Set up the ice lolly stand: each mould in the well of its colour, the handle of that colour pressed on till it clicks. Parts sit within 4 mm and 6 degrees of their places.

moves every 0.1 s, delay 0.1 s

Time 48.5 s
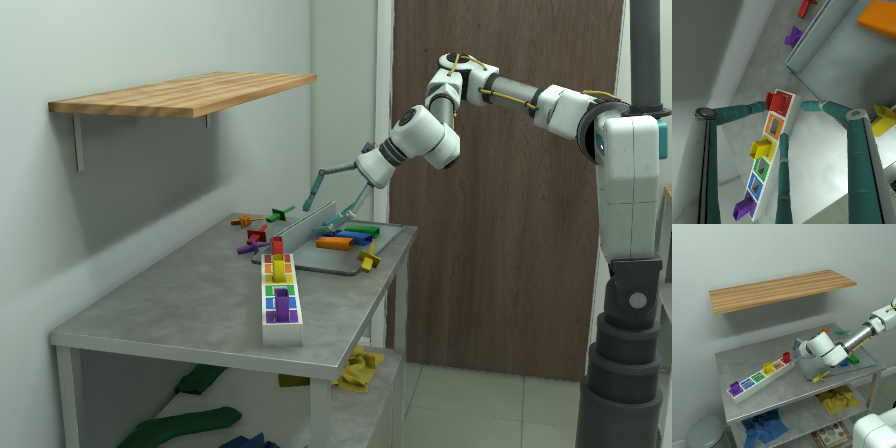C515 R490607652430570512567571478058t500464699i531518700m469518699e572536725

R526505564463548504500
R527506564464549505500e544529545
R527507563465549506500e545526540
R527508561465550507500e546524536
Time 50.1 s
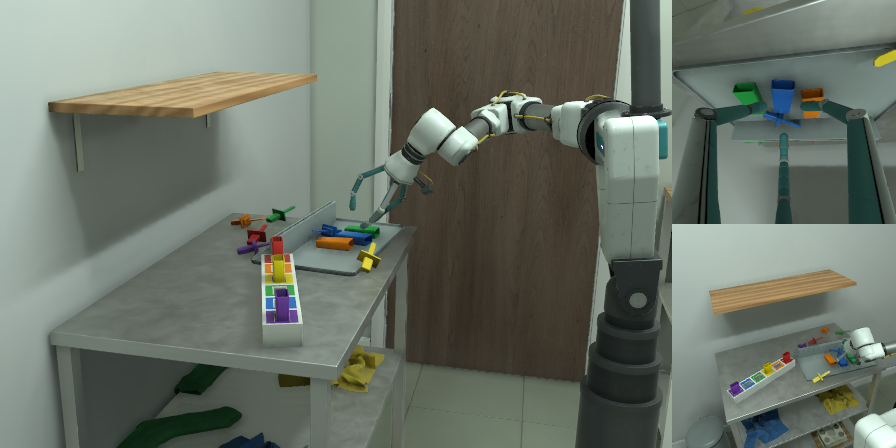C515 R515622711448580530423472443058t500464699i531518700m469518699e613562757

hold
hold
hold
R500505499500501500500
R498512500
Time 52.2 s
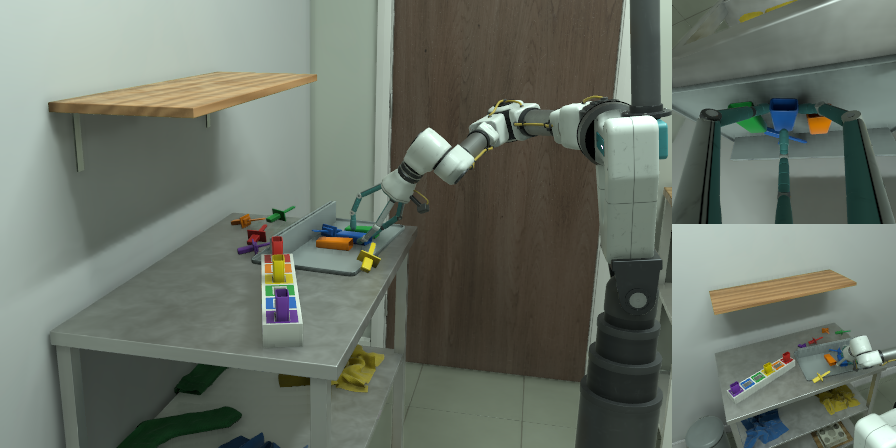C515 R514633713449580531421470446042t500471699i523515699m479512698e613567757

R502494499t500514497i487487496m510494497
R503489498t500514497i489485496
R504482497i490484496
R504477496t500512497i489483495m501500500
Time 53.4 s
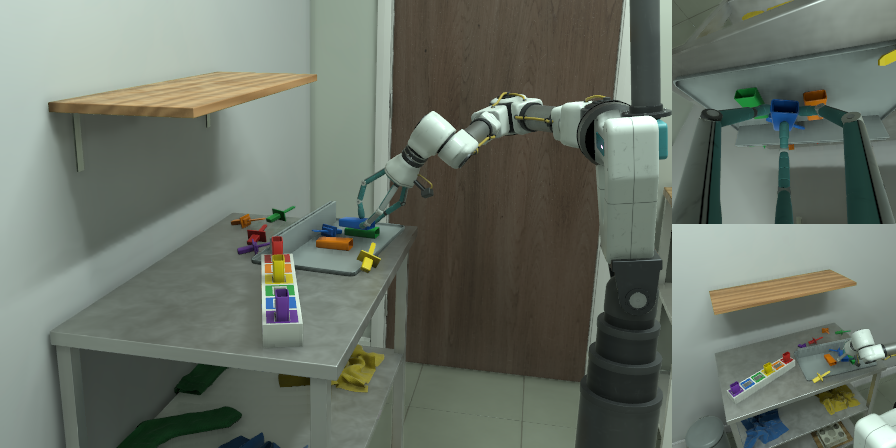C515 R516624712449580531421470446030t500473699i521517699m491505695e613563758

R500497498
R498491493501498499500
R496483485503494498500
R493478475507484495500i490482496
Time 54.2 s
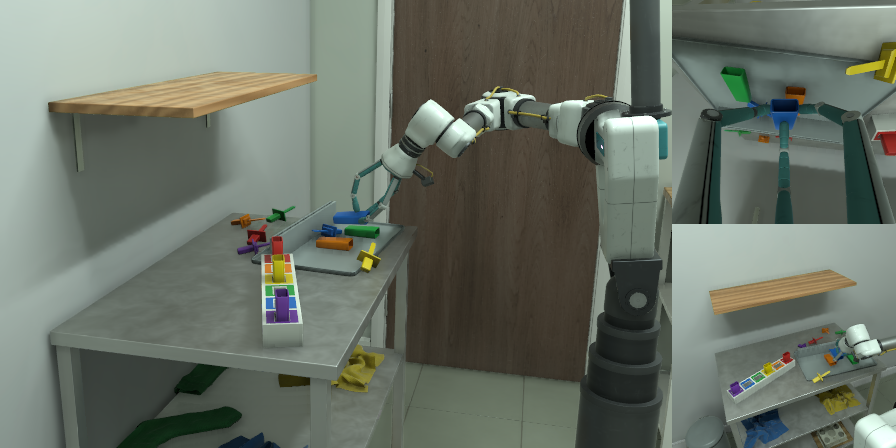C515 R512616701447581526439485422031t500473699i524515700m491506695e606559755

R484481436527447489500
R482482429528447491500
R481484424529447492500e451475465
R480486419530447493500e449472458
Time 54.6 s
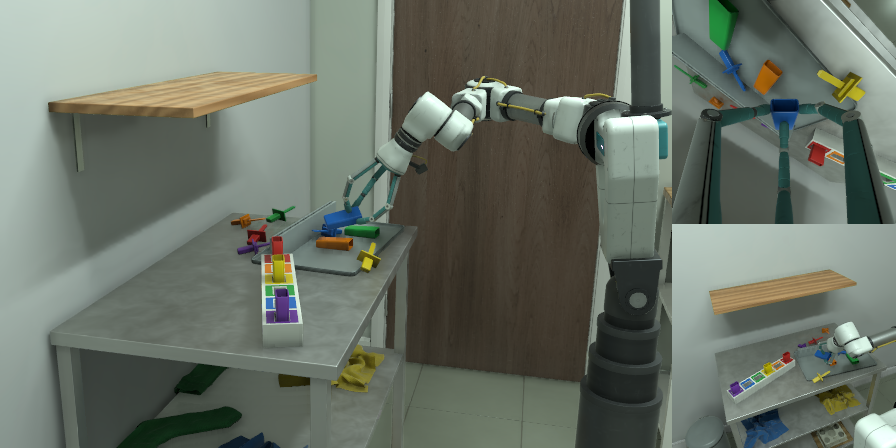C515 R507611681444581518490515402031t500473699i524515700m491506695e594552748

R479486416530447495500e449472451
R479488414531448496500e450472445
R479489413531449497500e453472440
R478491412532450498500
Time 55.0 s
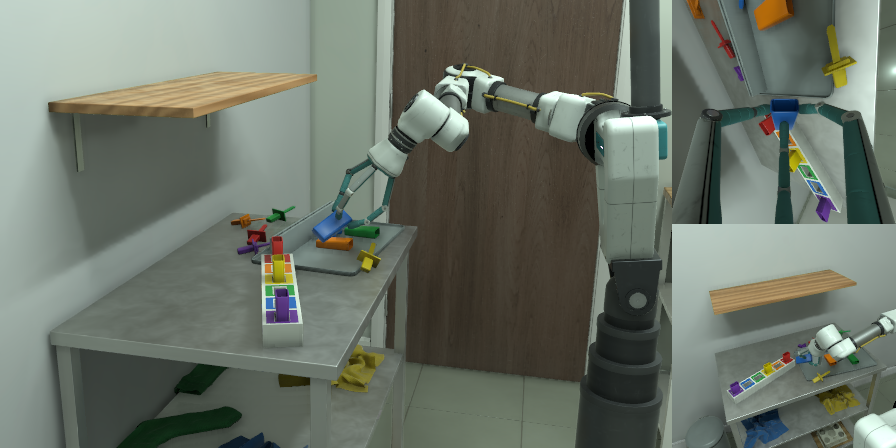C515 R500607655441580512543544422031t500473699i524515700m491506695e577543733

R478493413533450499500
R477494414534450501500
R477497416535450502500
R477498419535450503500e478479434
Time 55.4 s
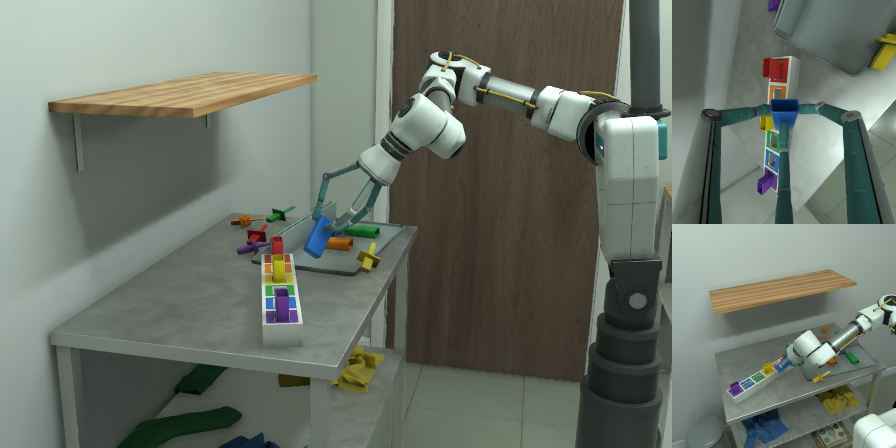C515 R492605628437577507573563474031t500473699i524515700m491506695e563535712

R478500424536451504500
R478501430536451505500
R480503437537452507500
R482504447535455507500
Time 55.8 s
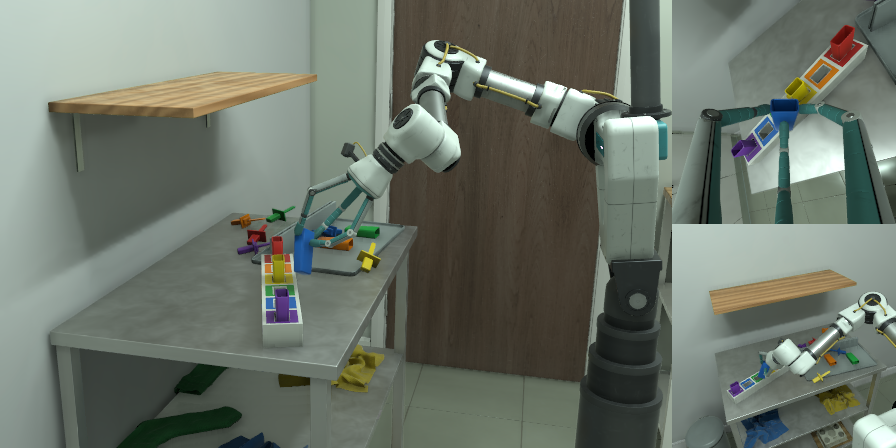C515 R484605604432573501568563537031t500473699i524515700m491506695e557528690

R484504455533459508500
R486505464529465508500i488482494
R488506471525470507500
R491509477519477506500
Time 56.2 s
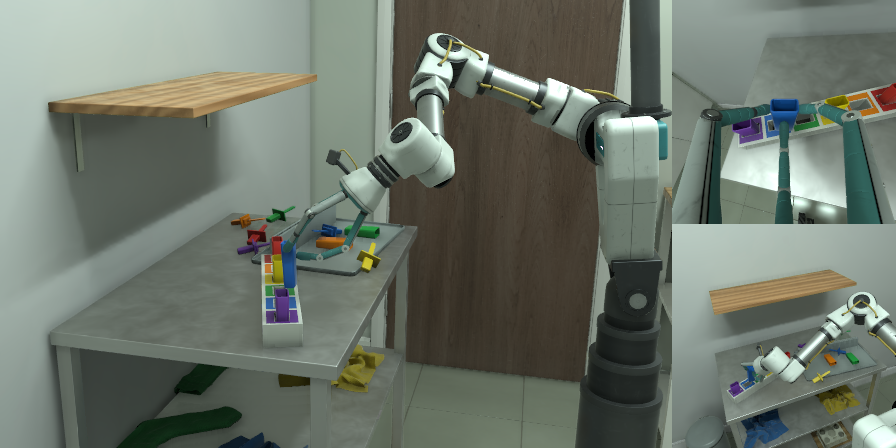C515 R479607590427568495537546580031t500473699i524515699m491506695e555524677

R493510482514484505500
R496508488508490503500
hold
R499501497
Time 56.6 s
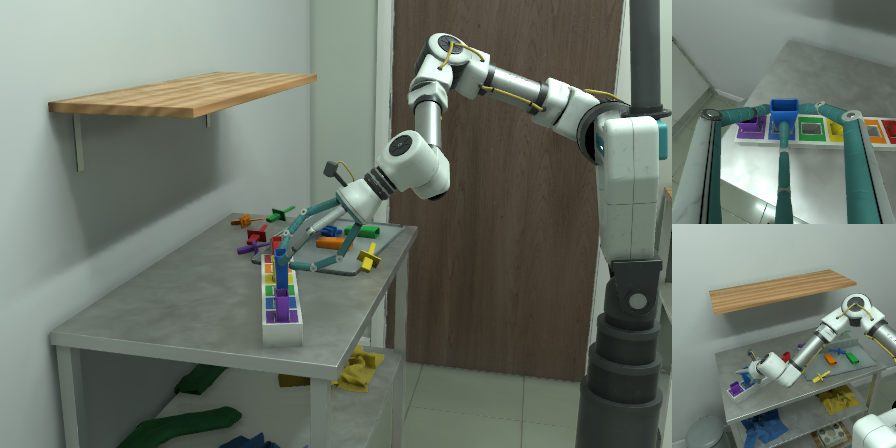C515 R476610584425565492520534592031t500473699i524515699m491506695e555524670

hold
hold
hold
R501504499498503501500
R501509498496504502500
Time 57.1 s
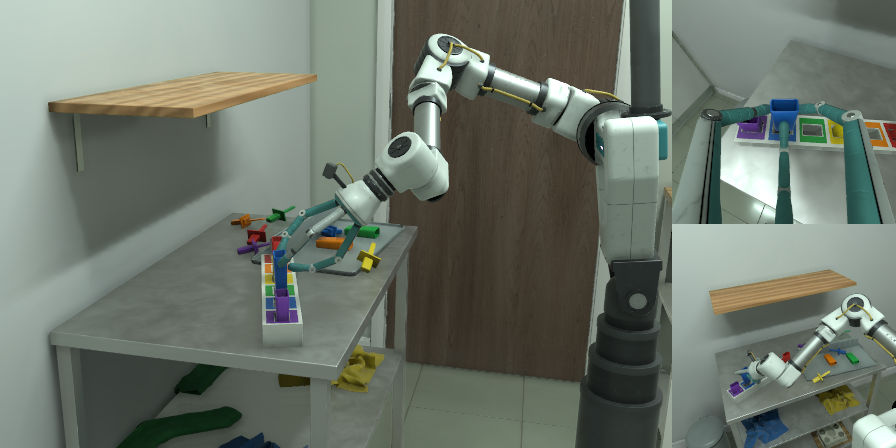C515 R476610584424565492519534592031t500473699i524515699m491506695e555525670

R501515498496504502500
R501517498
R501519499
R501518499
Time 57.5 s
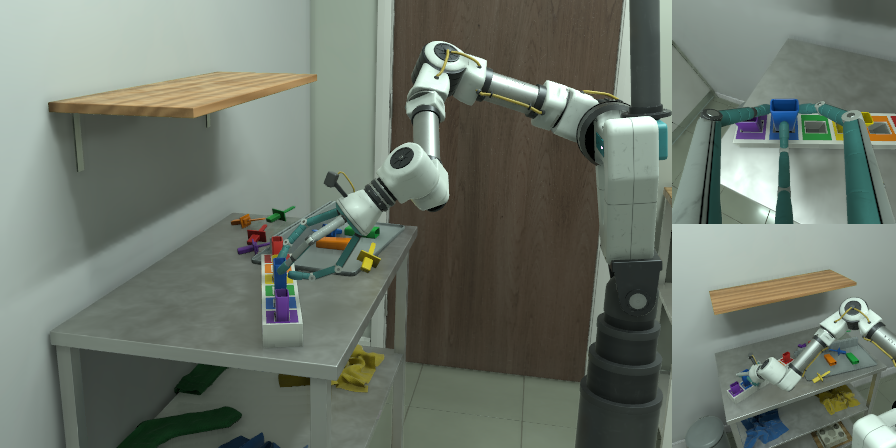C515 R476614584423563492522538590031t500473699i524515699m491506695e554528670

R501518499
R501517499
R501515499
R501512499
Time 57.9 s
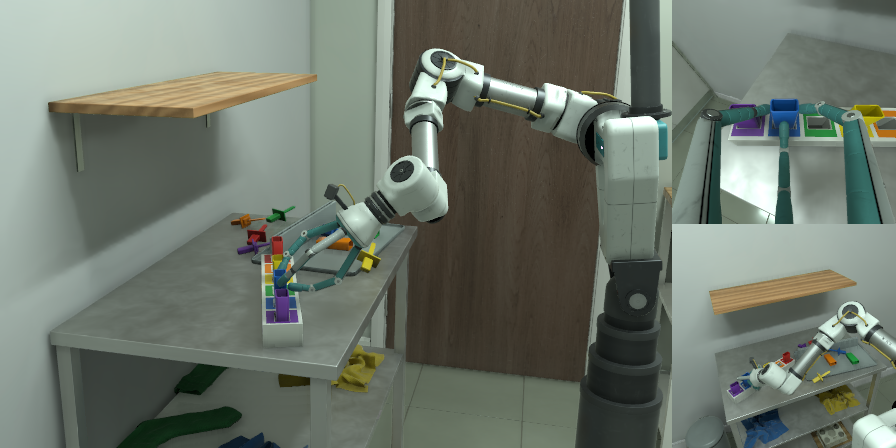C515 R476620584423563492522538590031t500473699i524515699m491506695e552532669

R501507499
hold
R501501499
hold
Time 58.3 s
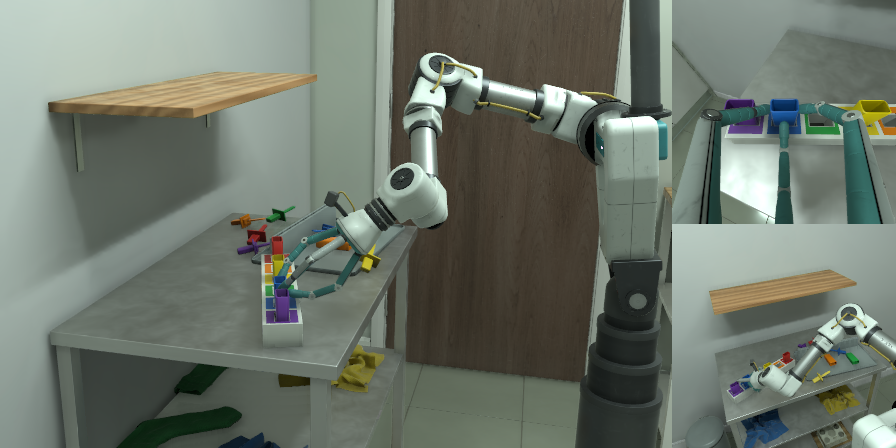C515 R476622584423563492522538590031t500473699i524515699m491506695e552535669

hold
hold
R501498499t500509498i489488496
R500497499t500503499i497495499
Rt500499500i501500500
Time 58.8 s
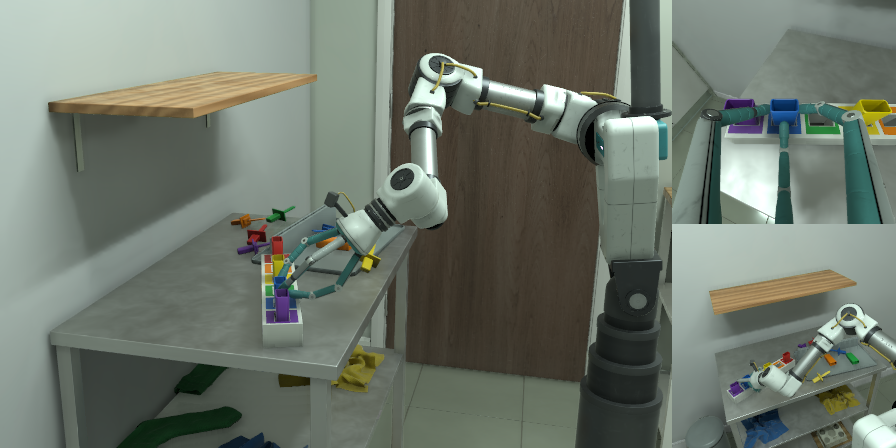C515 R476623584423563492522538590032t500473699i524516699m491506695e552535669

Rt500499500m499501500
Rt500499500i502500500m498501500
R501498499t500498500i502501500m497502500
R501497499t500495500i504502500m493504501
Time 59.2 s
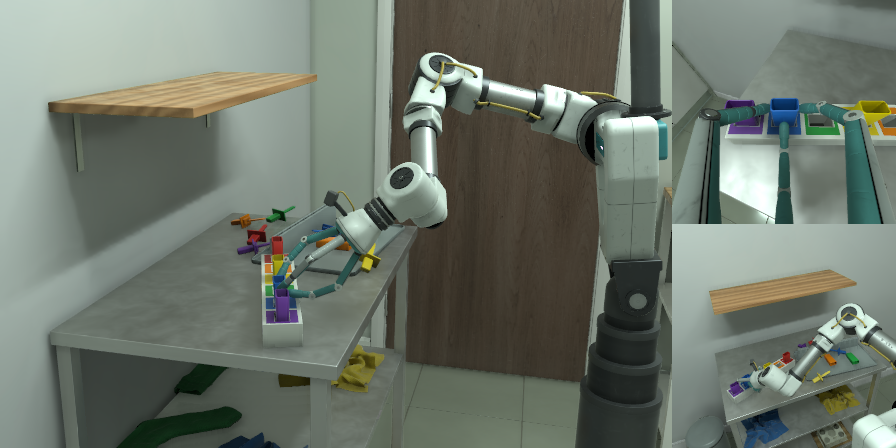C515 R476622584423563492522538590036t500470699i526517700m490506695e552534669

R502494499i503501500m486508503
R505486499t500498501i501499500m487507504
R508476501500501500500t500499501i501500500m488506503
R512467510497504499500t500498500i502500500m493504501
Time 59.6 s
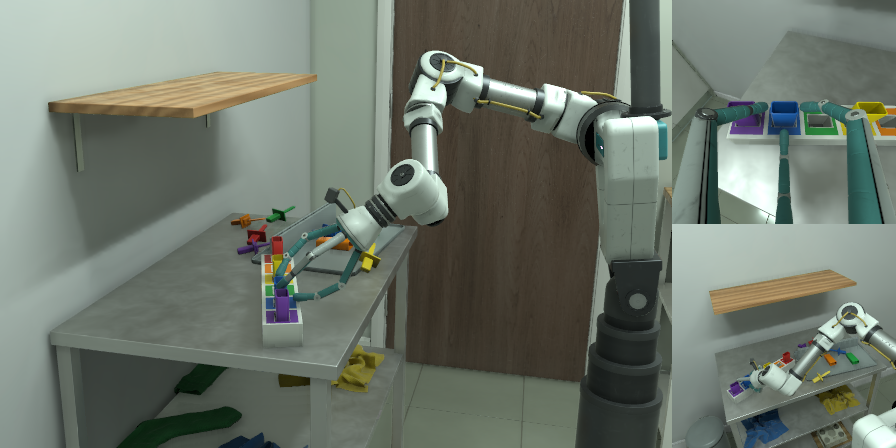C515 R476621584423563492522538590051t500466699i529518700m477514698e552533669

R515462521492509498500m495503501
R515467534483519496500t500499500
R514475545473529494500e507496547
R512483553466537494500
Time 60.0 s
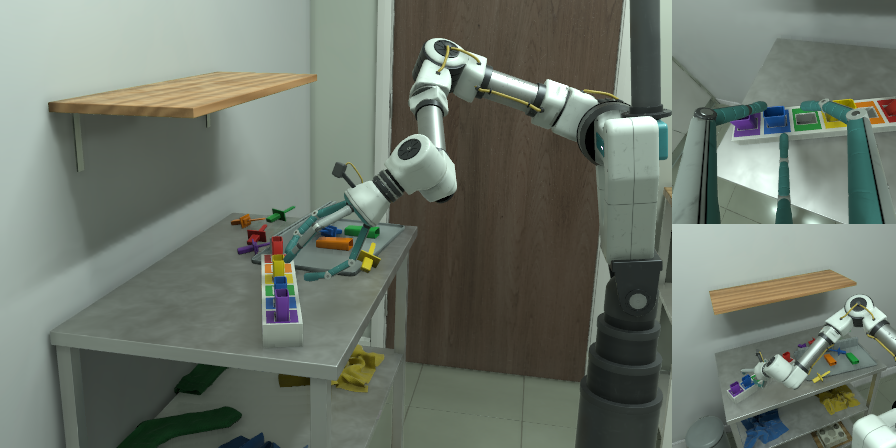C515 R480610591424565494533547582059t500464699i531518700m469518700e554527676

R511489559463542494500
R511494565462544494500
R511497569462545495500
R513499574462546496500
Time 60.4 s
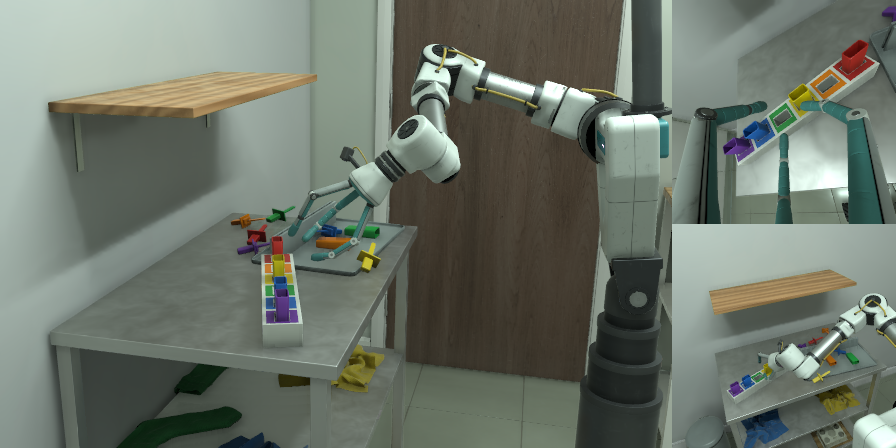C515 R484607610427569500564567537059t500464700i531518700m469518700e557530693

R514500576462546498500
R515502579463546499500e529530567
R516504580463547499500e534531566
R517506580463547500500e539530563
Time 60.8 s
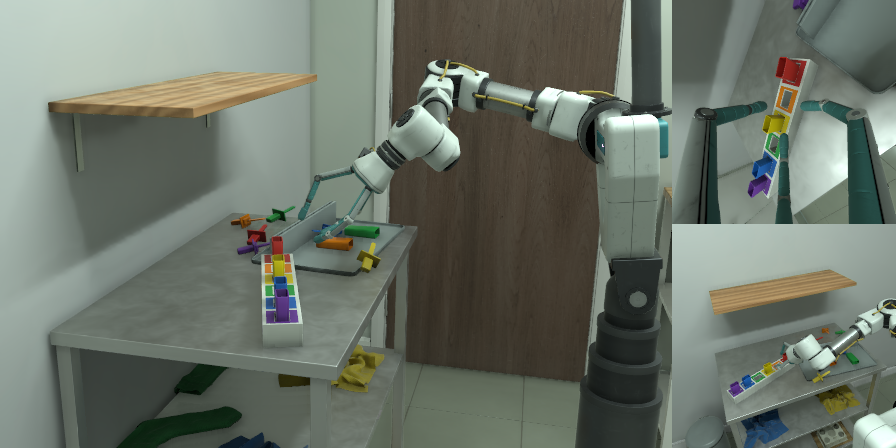C515 R488607635431572506569568474059t500464700i531518700m469518700e563540714

R517506579463548501500
R518508578464548501500
R519509576464548502500
R519511573465548503500
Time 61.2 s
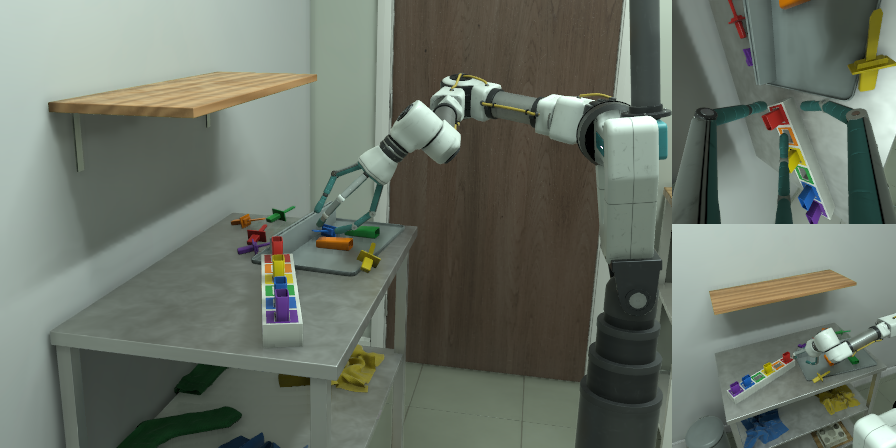C515 R493610660435576510541546421059t500464700i531518700m469518700e576549733

R519511569465549504500
R518512564466549504500e549523535
R517512558467548505500e546520529
R516513550469546505500e541517524
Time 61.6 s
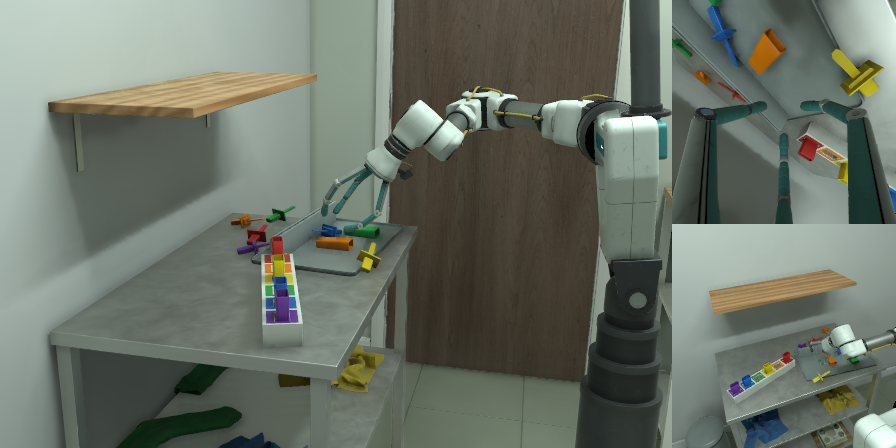C515 R499614682439578514492511401059t500464700i531518700m469518700e591558747

R514512543471543505500
R512513535475538505500
R509513529479532504500
R507515522485524503500
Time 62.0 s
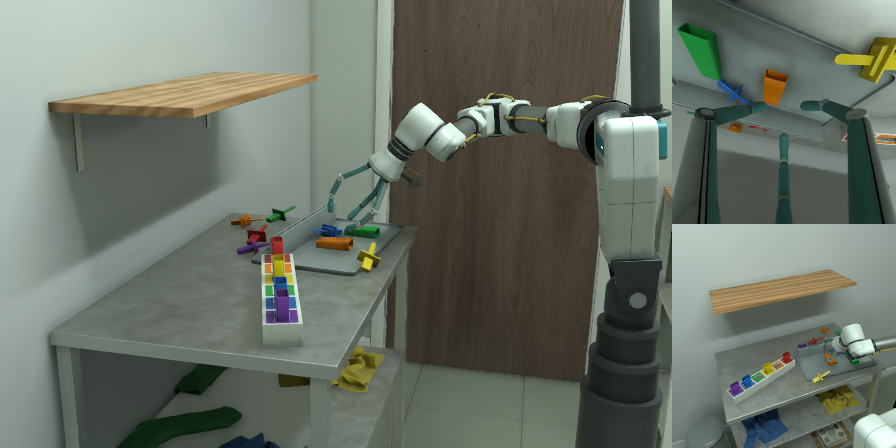C515 R503618696442580517450481416059t500464700i531518700m469518700e603563753

R504515517490516502500
R502511510
R502506505497504501500
R501502501
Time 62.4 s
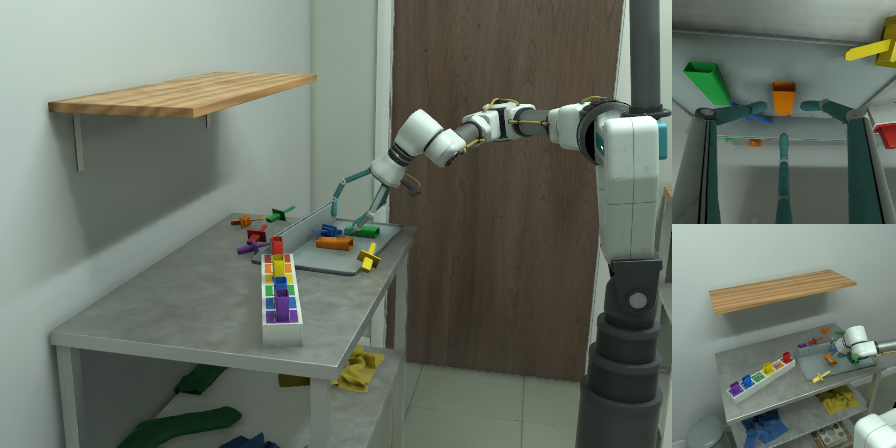C515 R504623701443580518437471428059t500464700i531518700m469518700e607567755

hold
hold
hold
R499505499
R498512499
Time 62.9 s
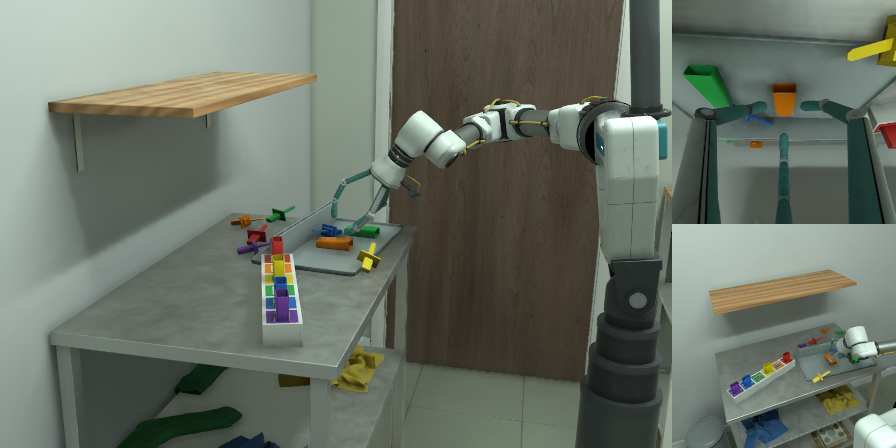C515 R504623702443580517436470429059t500464700i531518700m469518700e608567755

R497517500
R497518500
R497516499
R498514499
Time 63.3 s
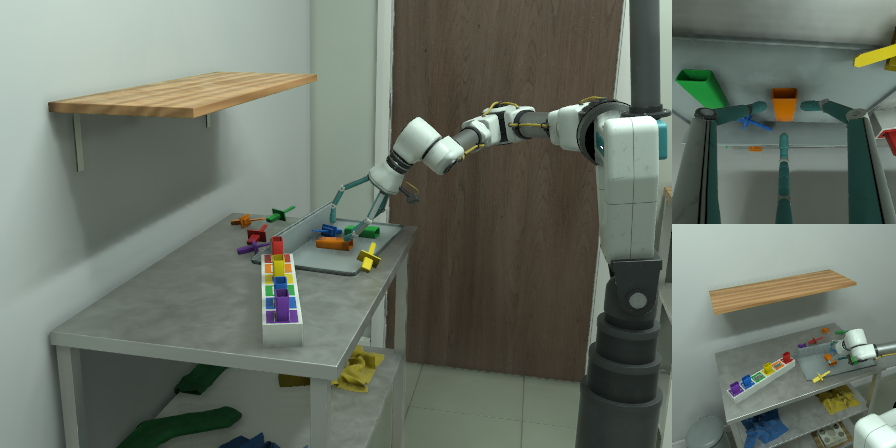C515 R503628702443580517436470429059t500464700i531518700m469518700e608569755

R498511499
R499509499
hold
R500502499
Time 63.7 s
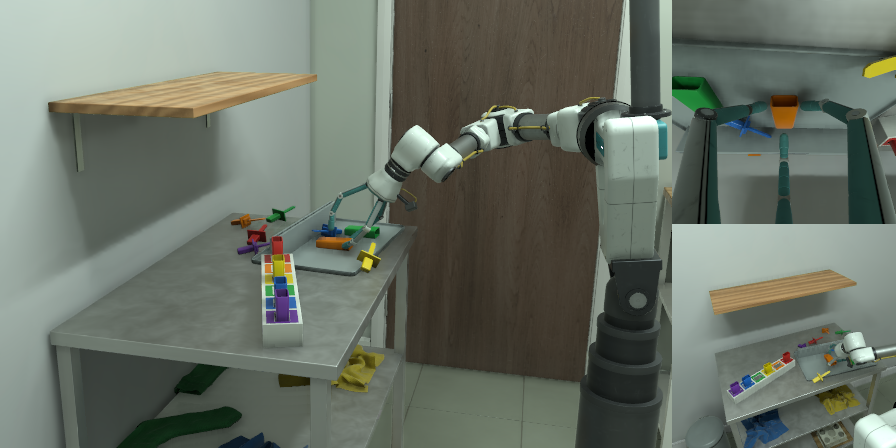C515 R503632702443580517436470429059t500464700i531518700m469518700e607571755

hold
Rt500503500i497499500m503498500
Rt500509500i493496500m508496500
Rt500512500i489494500m511494500
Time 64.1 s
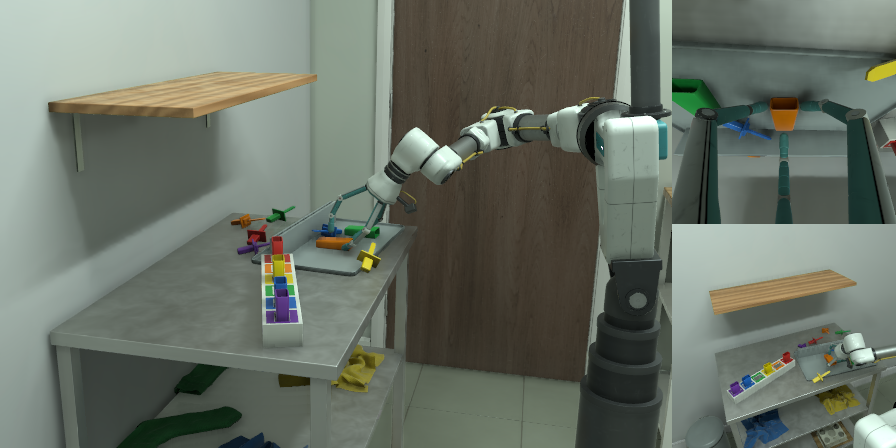C515 R502633702443580517436470429055t500466700i529517700m471517700e607572755

Rt500503499i496498499m504498499
Rt500505498i492494497m506496498
Rt500510497i487489495m510494496
R501498499t500512497i487489496m512493496
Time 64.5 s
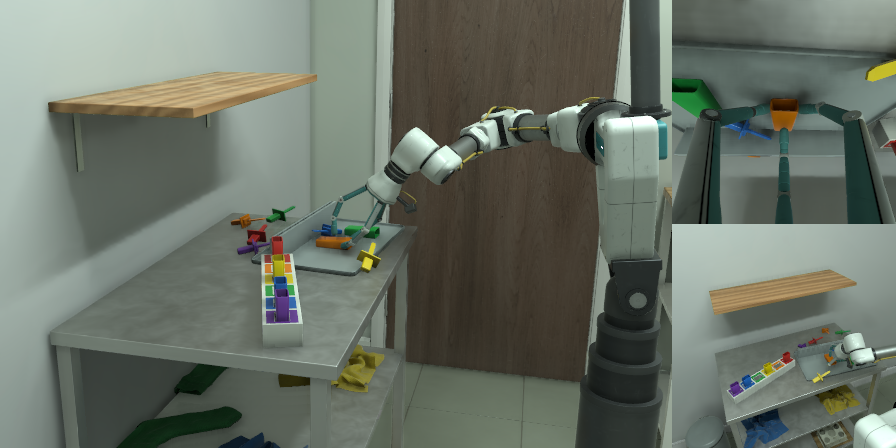C515 R502633702443580517436470429042t500471699i524516699m479512699e607572755

R502494499t500514497i487487496m509495497e503495502
R503489498i488485496e502493502
R504482498i489484496m502499500e502489502
R505478497
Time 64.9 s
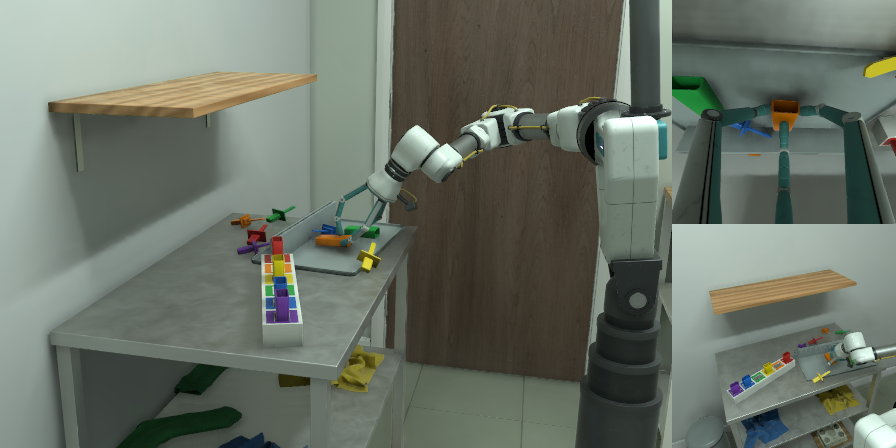C515 R503632702443580517436470429030t500473699i522517699m491505695e608571755

R505476497
R505477497i489482495
R504483498
hold
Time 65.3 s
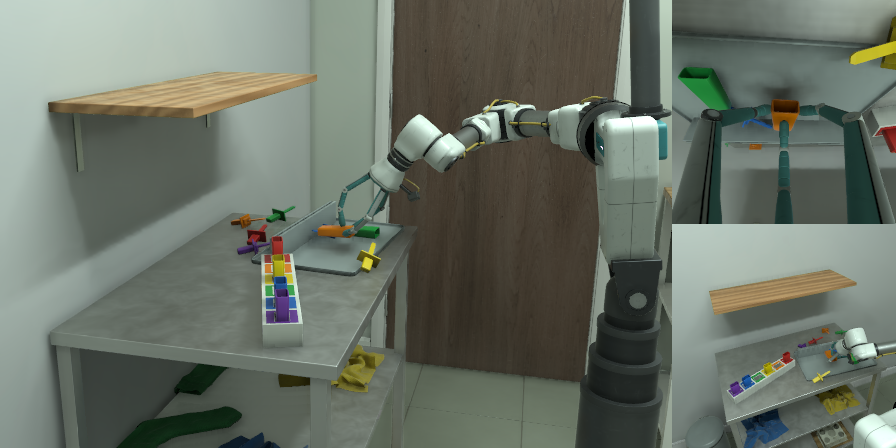C515 R504625702443580517436470429030t500473699i522517699m492505695e608568755

hold
hold
hold
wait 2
R500492495502497499500i489482495
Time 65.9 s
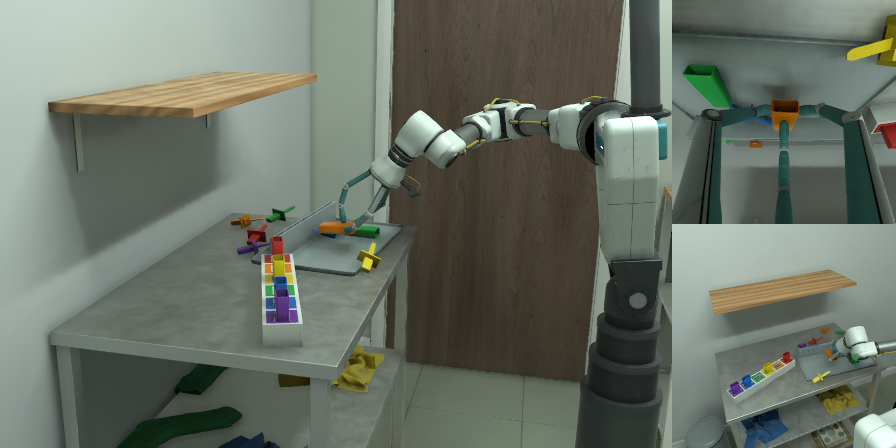C515 R504623701443580517436470429030t500473699i522517699m492505695e608567755

R499485491505492498500
R498481486510483497500
R497482482516475495500
R496484478521466493500
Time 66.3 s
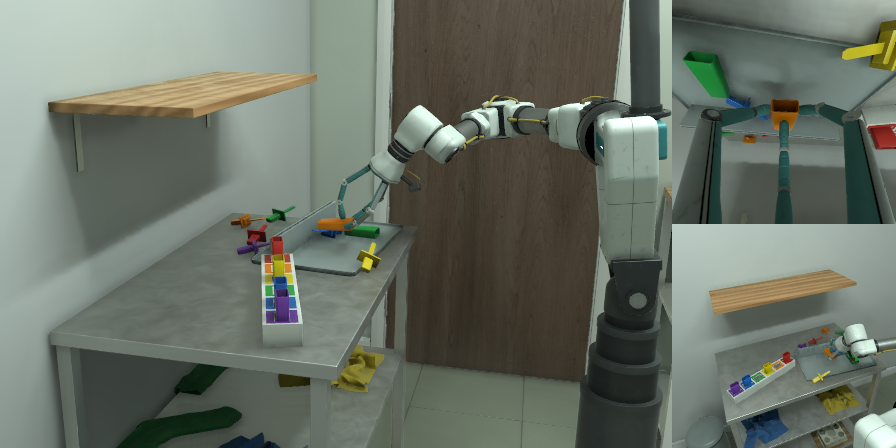C515 R504620700443580517441474424030t500473699i523516699m492505695e607565755

R494484475525459492500i489482495
R492484470528455492500e481480491
R491484466530453492500
R489484461531452493500
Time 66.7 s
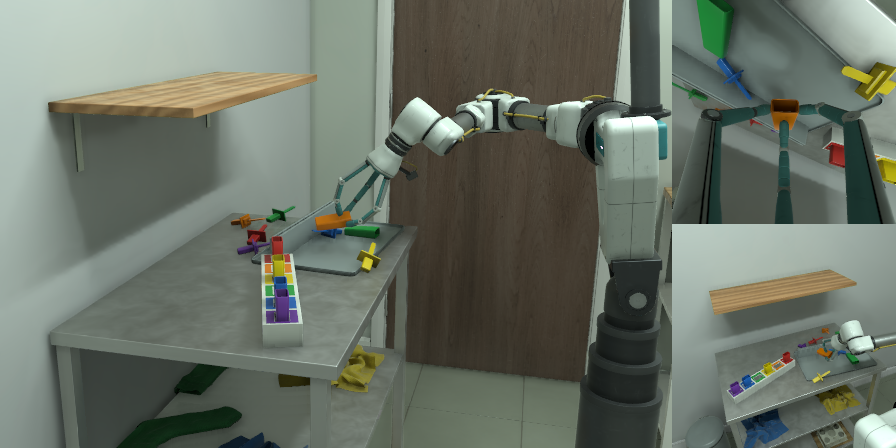C515 R502615691443581513481503402030t500473699i523516699m492505695e601561753

R487484458531451494500i490482495
R486485454531451494500
R484485452531451495500e468476476
R482487450532451496500e467475473
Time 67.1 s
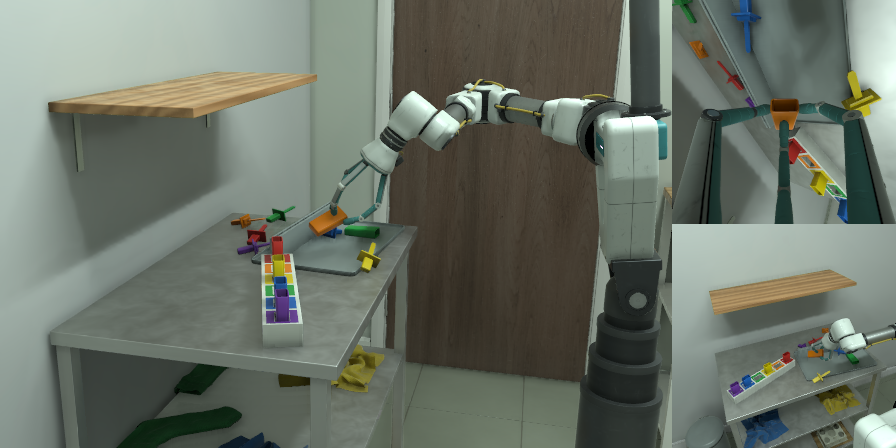C515 R498611678443581510533534412031t500473699i525515699m492505695e592554747

R480487449532451498500e468475471
R479489449532451499500
R478490449532452500500
R477491450533452501500
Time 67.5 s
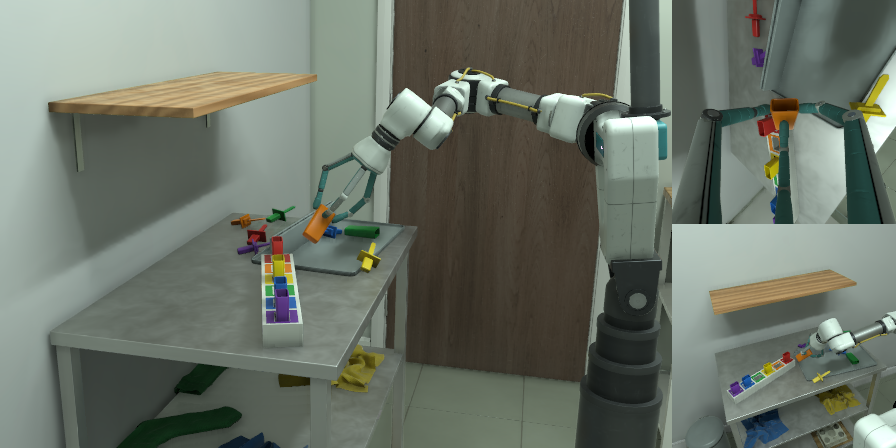C515 R491607663440580507570556456031t500473699i525515699m492505695e581546738

R477493452533453502500i487483495
R476495455533453503500
R477498459534454504500e481483471
R478499463534455506500e485483474
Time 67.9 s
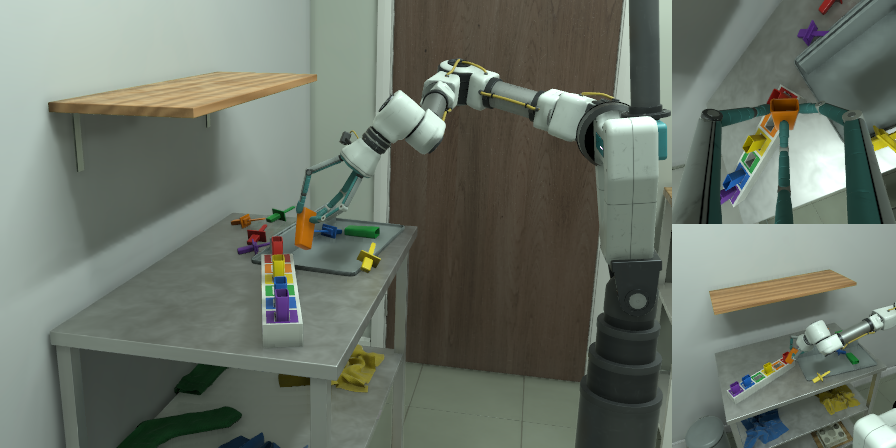C515 R483606648436577504576563516031t500473699i525515699m492505695e572540727

R479501467534456507500
R482502473532459508500
R484504478529463508500
R487505484525468508500
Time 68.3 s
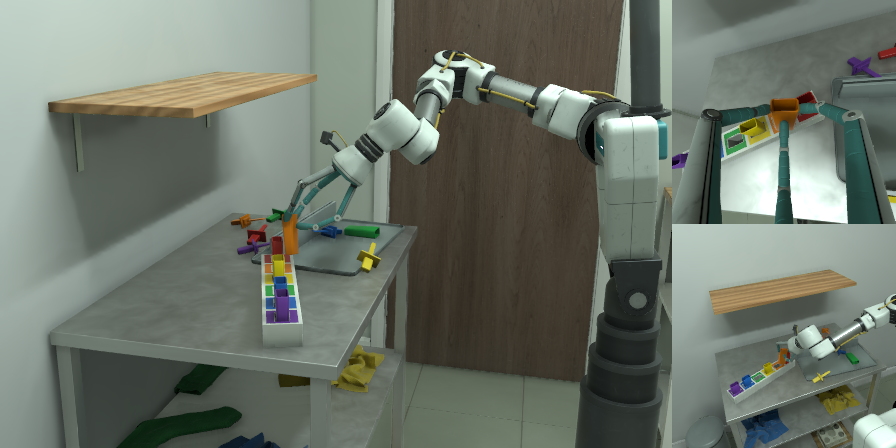C515 R477606639431572500556554563031t500473699i525515699m492505695e568534719

R489507487521474508500
R491509490517480506500
R493510492512486505500
R496508494507491503500
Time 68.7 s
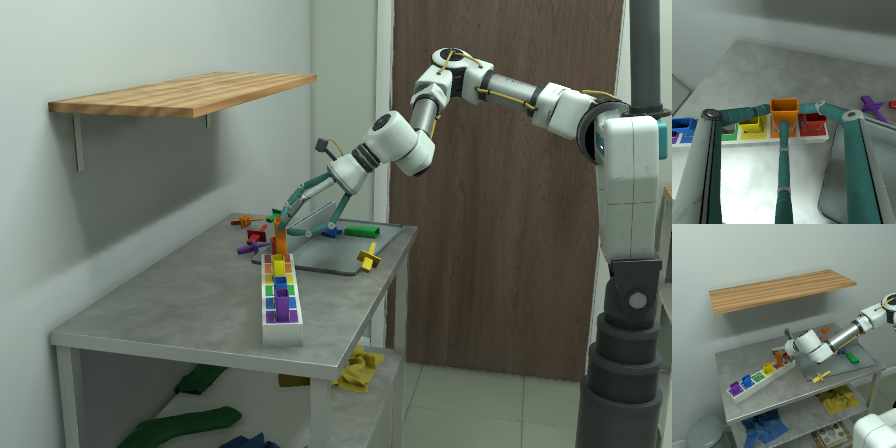C515 R472608634426567495527537589031t500473699i525515699m492505695e566533716

hold
R500501498
hold
hold
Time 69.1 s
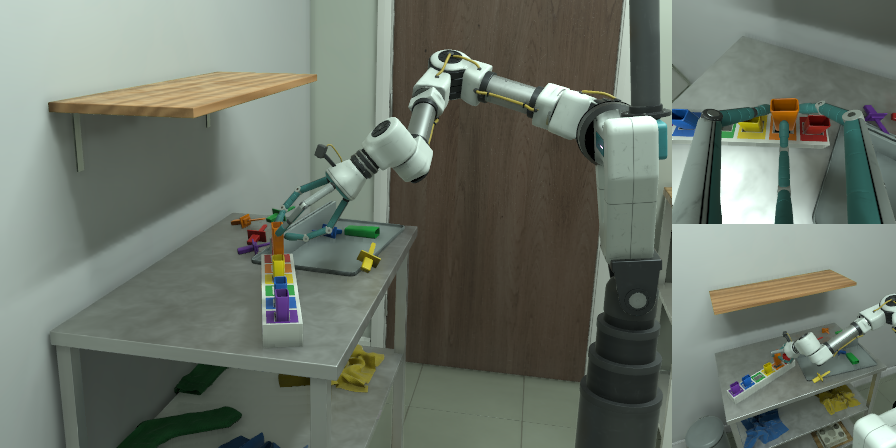C515 R471610633425565493521534592031t500473699i525515699m492505695e565534715

R501504499498501501500
R501509499495502502500
R501514499495502502500
R501517499
R501518499
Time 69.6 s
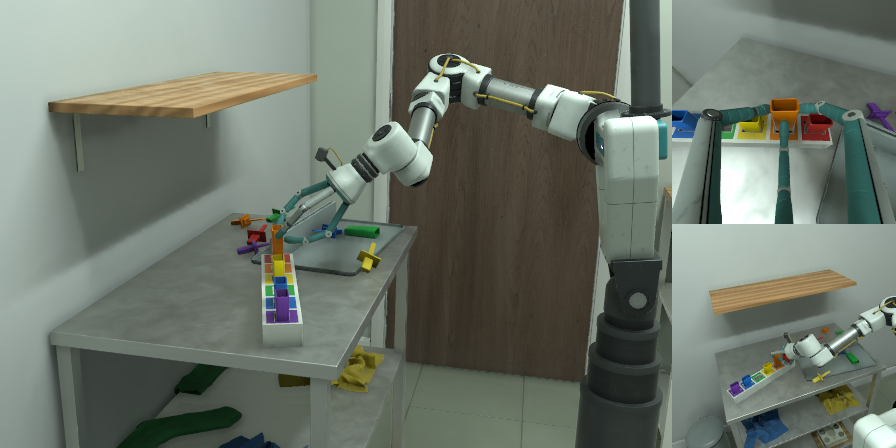C515 R471612633424564492522537590031t500473699i525515699m492505695e565538716

R501519499500501501500
R501518499
R501517499
R501515499
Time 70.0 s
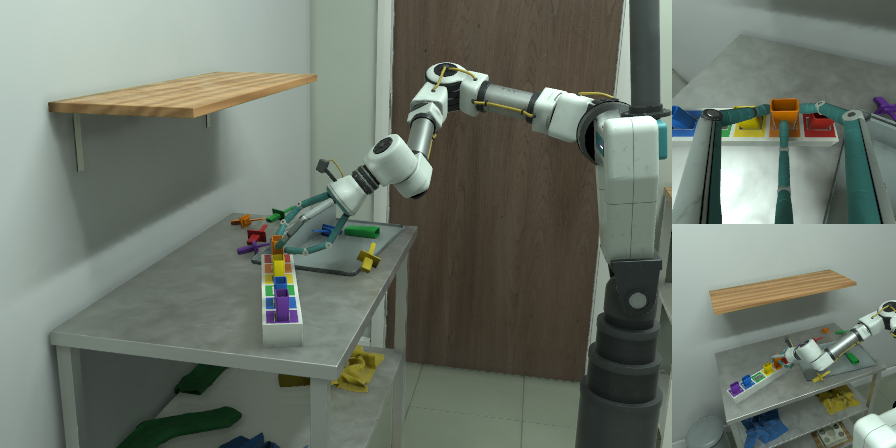C515 R471618633423564492523538590031t500473699i525515699m492505695e564542716

R500511499500500500500
R500507499
hold
hold
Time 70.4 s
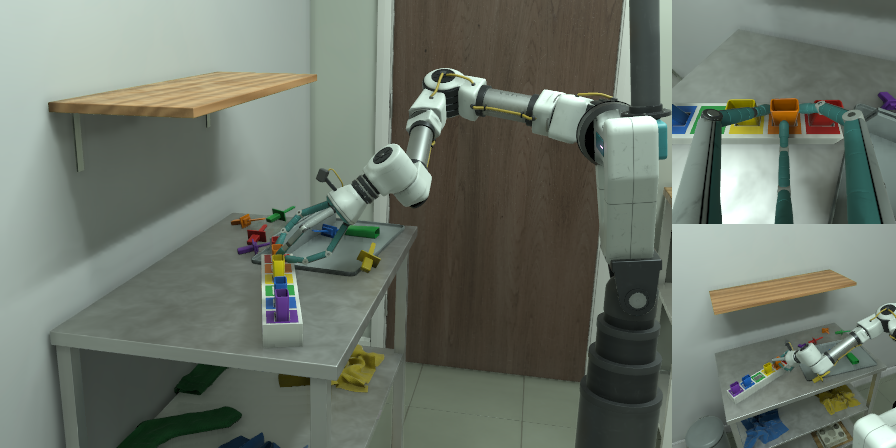C515 R471622633423563492523538589031t500473699i525515699m492505695e563545716

hold
R501499499t500506499i493491498
R501498499t500499500i499500500
Ri501500500m499501500
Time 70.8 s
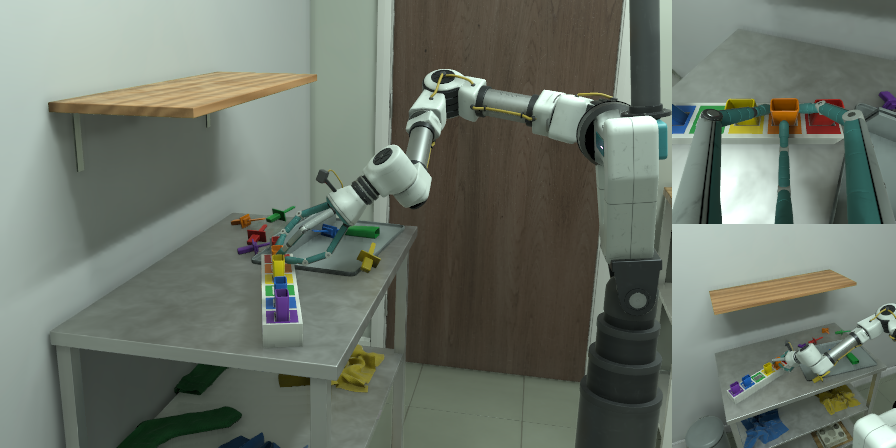C515 R471623633423563492523539589032t500472699i525515699m492505695e563546716

Rt500499500i501500500m498501500
Rt500499500i502500500m497501500
R501497499t500498500i502501500m497502500
R501496499t500495500i505502500m489506502
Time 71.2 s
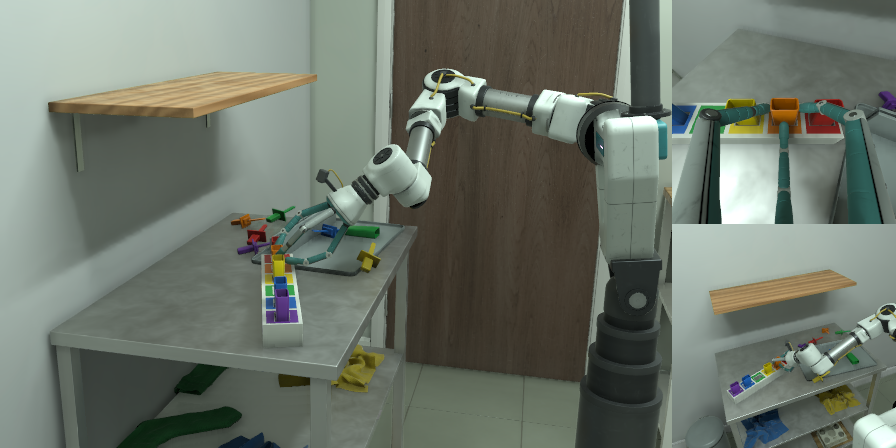C515 R471622633423564492523539589036t500470699i527516699m490506695e563546716

R501493499i504501500m485509503
R504485499t500499500i501500500m487507503
R508476501499501500500t500499500i501500500m490506502
R515467508496504499500t500498500
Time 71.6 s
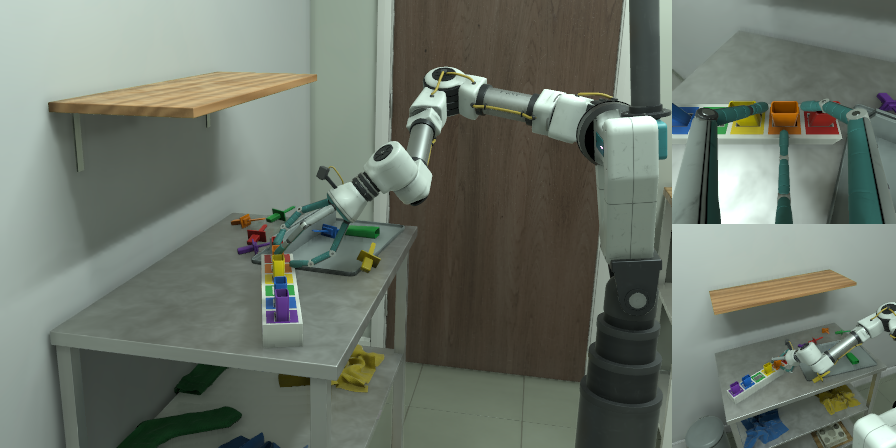C515 R471620633423563492523539589053t500466699i531518699m474515698e564544716

R520464517491509498500m496502501
R523469527480519496500
R523477534470529494500
R523486540463537493500
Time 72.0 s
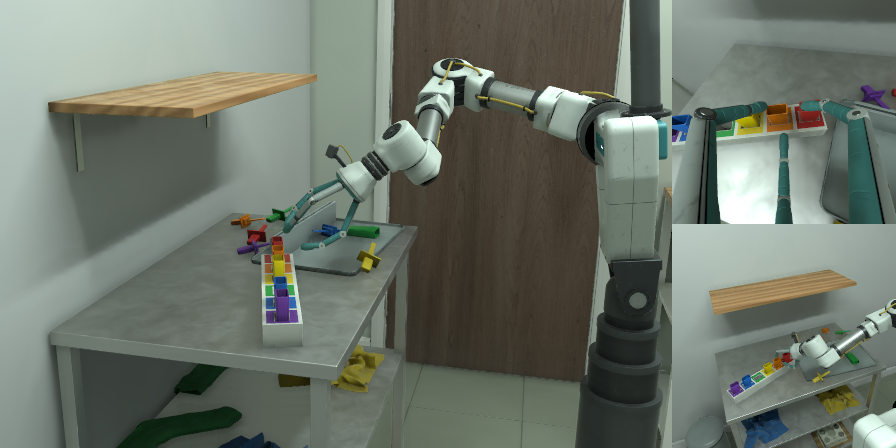C515 R477610639424564493534549581059t500464699i531518699m469518699e569540722

R523492545460541493500
R524495549460543493500
R525497553460544494500e537522539
R526499557460545494500
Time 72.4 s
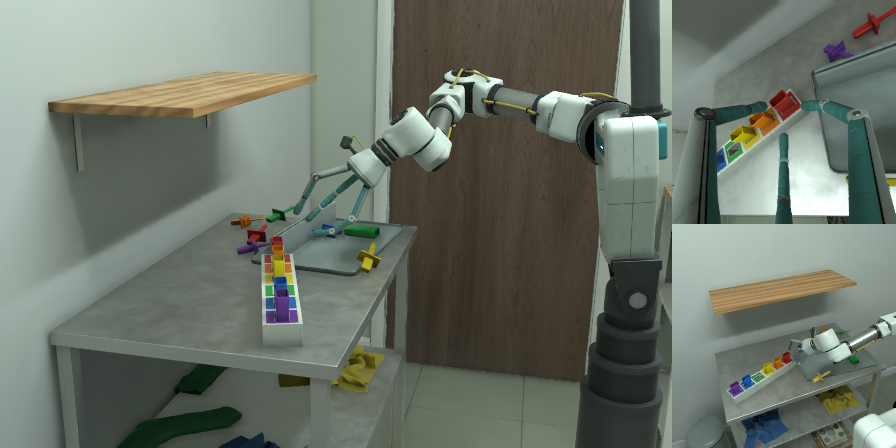C515 R484608653427568497564570533059t500464699i531518699m469518699e577546734

R528501561461545495500
R530502563461546495500
R531503565462546496500
R532504565463547497500
